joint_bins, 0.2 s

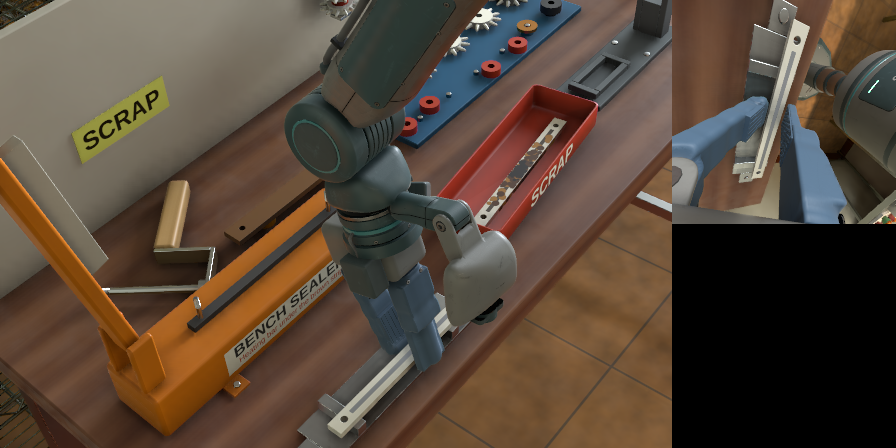R joints -29 34 115 2 48 -86, 390 207 29, -28 -13 -95, -87 -39 31, 22. Torso joints 243. Base. Camera -109 459 740, 68 -24 -69, -41 -91 -8

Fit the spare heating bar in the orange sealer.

128 129 128 128 127 128 61 128 128 128 128
